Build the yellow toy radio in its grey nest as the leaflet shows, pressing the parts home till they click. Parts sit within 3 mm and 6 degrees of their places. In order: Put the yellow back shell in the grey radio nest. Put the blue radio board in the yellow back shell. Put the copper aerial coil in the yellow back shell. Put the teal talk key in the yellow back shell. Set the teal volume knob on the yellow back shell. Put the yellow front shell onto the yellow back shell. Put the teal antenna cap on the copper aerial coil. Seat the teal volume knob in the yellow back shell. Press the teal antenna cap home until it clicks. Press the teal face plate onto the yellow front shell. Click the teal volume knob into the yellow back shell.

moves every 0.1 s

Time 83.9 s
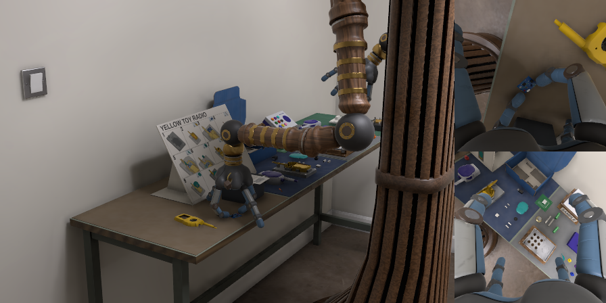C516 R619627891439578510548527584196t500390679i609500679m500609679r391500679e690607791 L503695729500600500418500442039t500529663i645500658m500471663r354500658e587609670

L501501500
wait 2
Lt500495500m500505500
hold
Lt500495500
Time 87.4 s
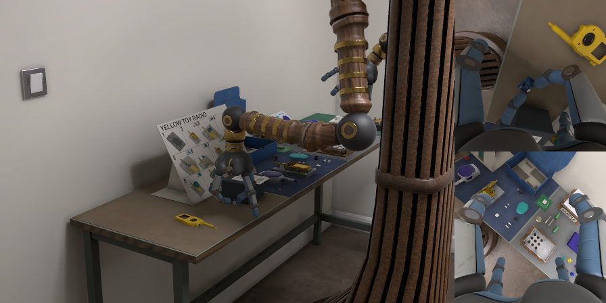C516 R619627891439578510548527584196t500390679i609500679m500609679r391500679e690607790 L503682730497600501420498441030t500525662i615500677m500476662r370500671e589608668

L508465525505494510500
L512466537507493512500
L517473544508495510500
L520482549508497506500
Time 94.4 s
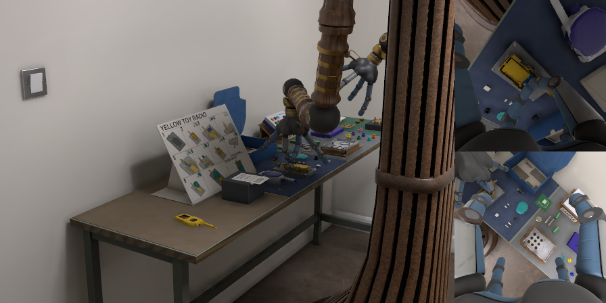C516 R619627891439578510548527584196t500390679i609500679m500609679r391500679e690607790 L561681840500600500444500417000t500509675i645500658m500495669r355500659e575614737

Lt500498500m500501503
L500500499t500500501m500499503
L500503499t500502503m500497504
L501505498m500496504
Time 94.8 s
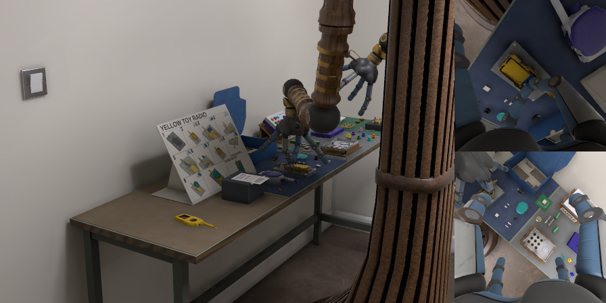C516 R619627891439578510548527584196t500390679i609500679m500609679r391500679e690607790 L561682840500600500444500417000t500511678i645500658m500493674r355500659e575614737

L501506498m500496504
L500506499m500496504
L500506499t500501500m499496504
L500508498m499494504
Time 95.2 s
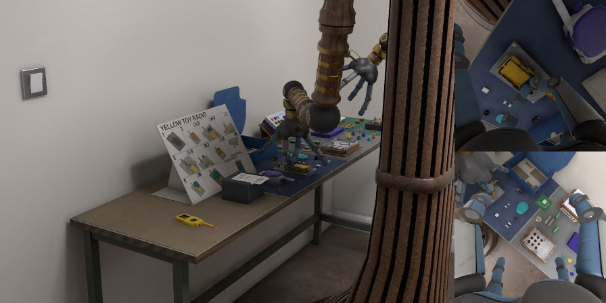C516 R619627891439578510548527584196t500390679i609500679m500609679r391500679e690606790 L561683840500600500445500417001t500512679i645500658m501492677r356500659e575614737

L500511499m498491505
L500512498t500501501m498488507
L500512498m497486507
Lm497484508
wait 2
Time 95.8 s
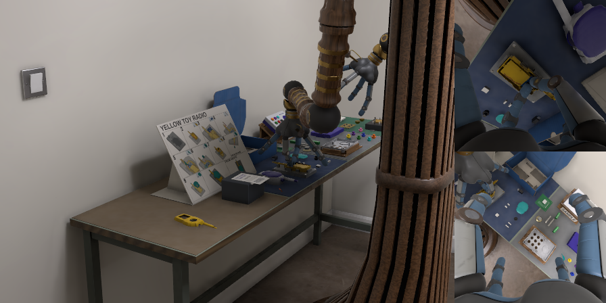C516 R619627891439578510548527584196t500390679i609500679m500609679r391500679e690607790 L561683840499600500445500417001t500512679i645500658m501492677r356500659e575614737

L500507498
L500502498
L500496499t500500501m500496502
L500490499m499493504
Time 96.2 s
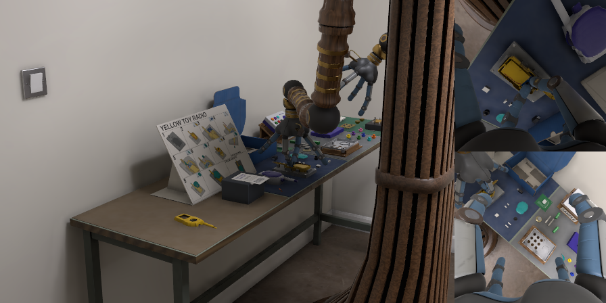C516 R619627892439578510548527584196t500390679i609500679m500609679r391500679e690607791 L561682840500600500444500417006t500513680i645500658m500487679r356500659e575614737

L500487499m501495502
L501488498t500500499m500499500
L501493498m500502499
hold
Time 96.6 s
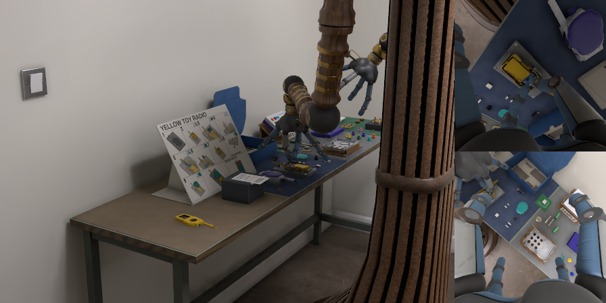C516 R619627891439578510548527584196t500390679i609500679m500609679r391500679e690607790 L561678840500600500444500417007t500512679i645500658m500486680r356500659e575614737

Lm500503499
hold
Rt500501500 L500499499
Rt500521508i490501504m500490504r510500504
Rt500560512i469502511m500469511r531502511
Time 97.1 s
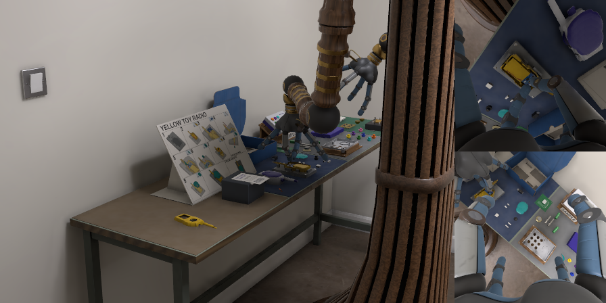C516 R619627891439578510548527584181t500404684i604501681m500604681r396500681e690607790 L561678840500600500444500417005t500512679i645500658m500488679r356500659e575614737

Rt500595502i443504512m499443512r557503512
Rt500611473i433504505m499433506r567503505
Rt500575471i453503501m499453501r547502501
Rt500534480m500477498
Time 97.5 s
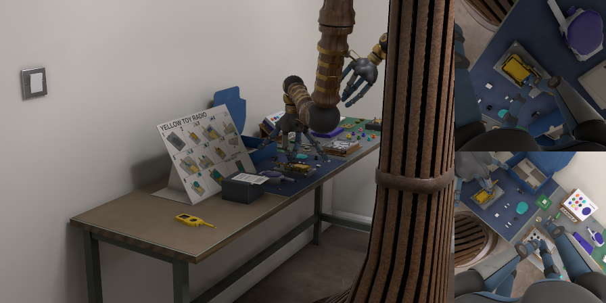C516 R619627891439578510548527584000t500522666i539505691m499539691r461503691e690607790 L561678840500600500444500417005t500512679i645500658m500488679r356500659e575614737

Rt500510492i498501500m500495499r502500500
Rt500500499i495499496m500496496r504499496
Rt500490507i493497483m500492483r507498483
Rt500484511i490496459m501491460r508497460
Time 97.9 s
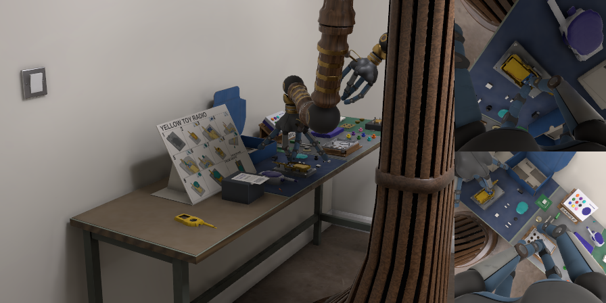C516 R619627891439578510548527584000t500520666i527503679m499529680r473502679e690607790 L561678840500600500444500417005t500512679i645500658m500488679r356500659e575614737

Rt500481513i503496450m501503450r497497450
Rt500483511i510498463m501504458r494499464
Rt500487507m500503476r492500486
Rt500494503i506500494m500504494r494500497
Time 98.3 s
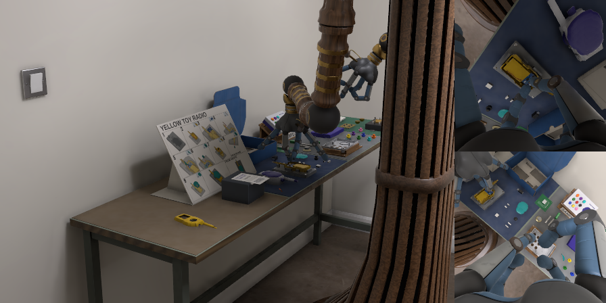C516 R619627891439578510548527584011t500502677i533500634m500533633r469500636e690607790 L561678840500600500444500417005t500512679i645500658m500488679r356500659e575614737

Rm500502498r496500496
R499500499501500499500 L500498499t500512501m500498492
R493505499503498496500 L500493499t500525492m500495484
R484512499506496492500 L500487499t500519486
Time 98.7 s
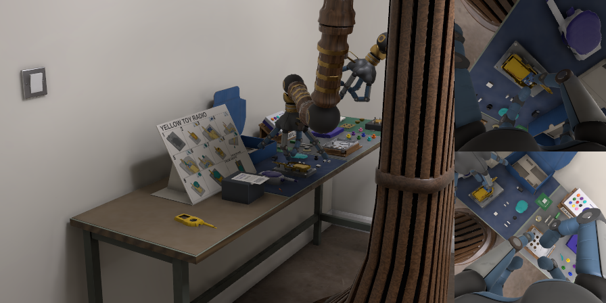C516 R617629892442581511547523585015t500500679i535500632m500534632r466500632e690607791 L561676840500600500444500417022t500529674i645500658m500487667r356500659e575614737

R472520500510494486500 L500486496501502500500t500510486
R464527499514491481500 L498487491502504500500t500499492
R458529495515489478500 L496491480503507501500t500494497
R455529491515487478500 L494495468505511502500t500493499
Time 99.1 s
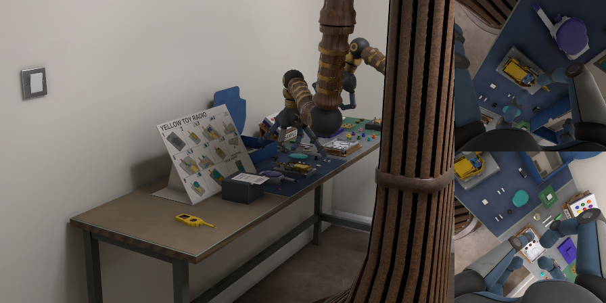C516 R601642892465591520536493593015t500500679i535500632m500534632r466500632e689608798 L560671835499600504438503422027t500529663i645500658m500483663r356500659e576615732

R453530488514486483500 L491497456508516503500t500492499
R451531486511485488500 L489498448509520504500t500494500
R451532484507484492500 L489499444508522506500t500494500e517500432
R451532484504483496500 L488500444507523507500t500495500
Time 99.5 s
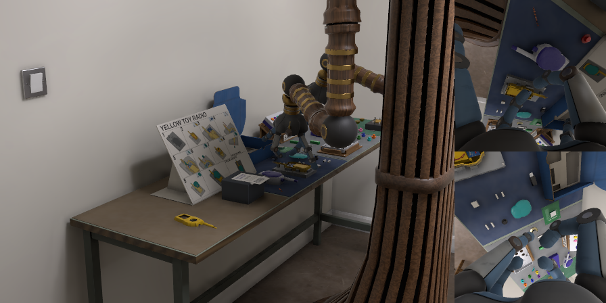C516 R580656887475593526511476596015t500500679i535500632m500534632r466500632e682612808 L555670813496598518416506445018t500521663i646500658m500483663r356500659e583617705

R451533485503483499500e481506514 L487501444505523508500t500499499m500501499
R451533485503483501500 L487501445502523508500t500497497i497500503m500506496r501500500
R452533485502482502500 L488500450497523507500t500498500i501500500m500499500r498500498
R453532486501482503500 L489500459492523505500m500498501r496500497
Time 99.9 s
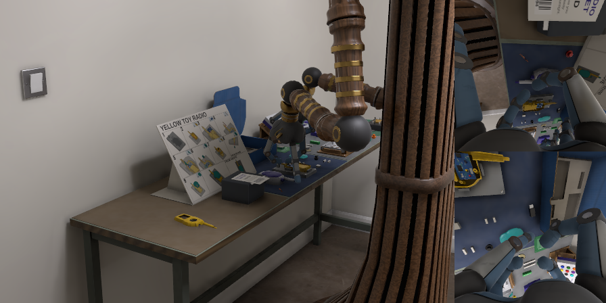C516 R559671881468592522485472595015t500500679i535500632m500534632r466500632e672614813 L549670791492598520402497479013t500518662i646500658m500485662r358500661e588613680

R456531487501482505500 L492502474489523502500r495500496
R461529488500482506500 L495505488487524499500
R472522492499485506500 L498509496487524497500
R482513495498490505500 L500512499488521497500
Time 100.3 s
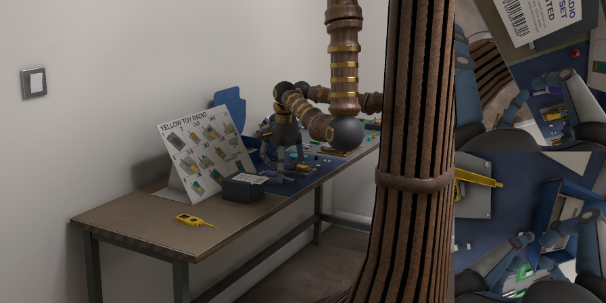C516 R543682876458590513465471589015t500500679i535500632m500534632r466500632e663616815 L546674785499600504401498516015t500517663i645500659m500483663r354500658e583614683

R490506500499495503500 L501515500493513498500
R493501503 L501515499
R493499504 L501509499
R492500504 L501503499
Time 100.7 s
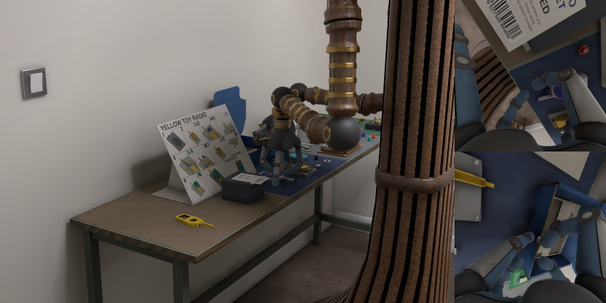C516 R539683878456589511463471588015t500500679i535500632m500534632r466500632e659617816 L547679785500600500403500523015t500517663i645500659m500483663r354500658e582615687

R492500505
R492499506
R492500506
R493500505
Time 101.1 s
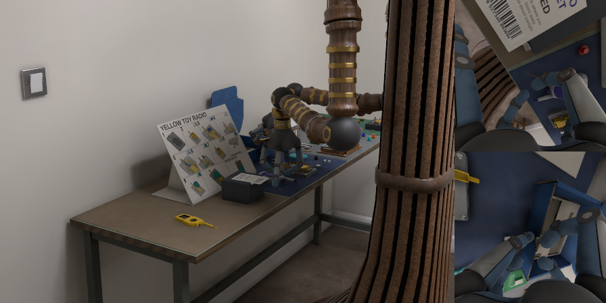C516 R535684880456589511463471588015t500500679i535500632m500534632r466500632e654617816 L547679785500600500403500523015t500517663i645500659m500483663r354500658e582615687

R494498504
R498496502
R506492499
R514487496
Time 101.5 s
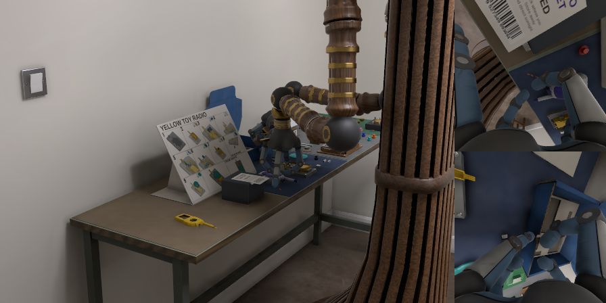C516 R535681881456589511463471588015t500500679i535500632m500534632r466500632e653617816 L547679785500600500403500523015t500517663i645500659m500483663r354500658e582615687

R520481496
R523477497
R525473500
R527471502e520497501
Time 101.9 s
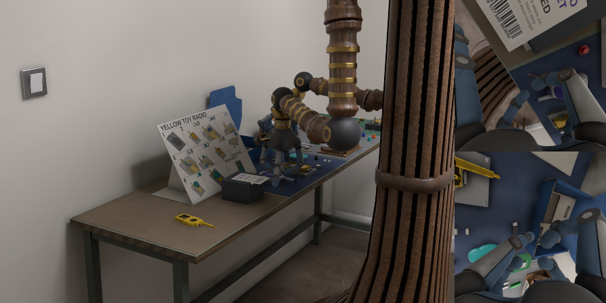C516 R546670880456589512463470588015t500500679i535500632m500534632r466500632e662616815 L547679785500600500403500523015t500517663i645500659m500483663r354500658e582615687

R527470502
R525472502
R520478502
R513484501
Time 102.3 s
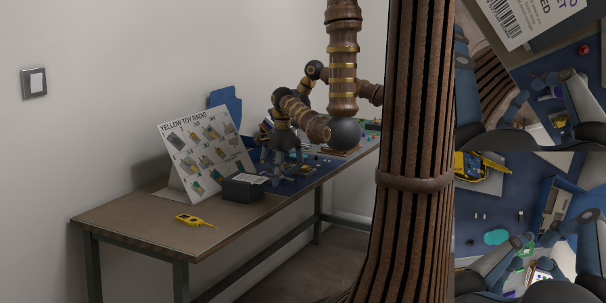C516 R556660881456589512463470588015t500500679i535500632m500534632r466500632e670615814 L547679785500600500403500523015t500517663i645500659m500483663r354500658e582615687

R507492500
hold
hold
R500499499
hold
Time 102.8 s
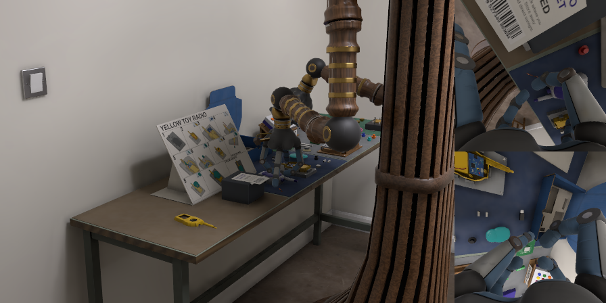C516 R556659881456589511463471588015t500500679i535500632m500534632r466500632e671615814 L547679785500600500403500523015t500517663i645500659m500483663r354500658e582615687

R501498499
R501498498
hold
hold
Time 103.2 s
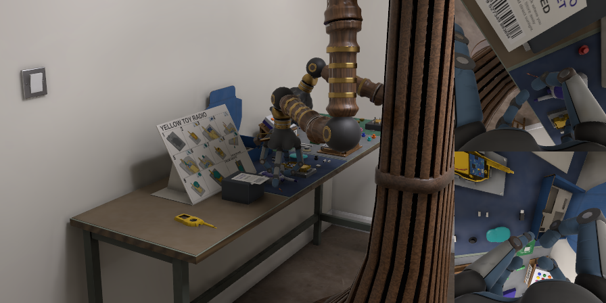C516 R557658881456589511463471588015t500500679i535500632m500534632r466500632e671615814 L547679785500600500403500523015t500517663i645500659m500483663r354500658e582615687

hold
L500507500
L500515500499500500500
L501523499
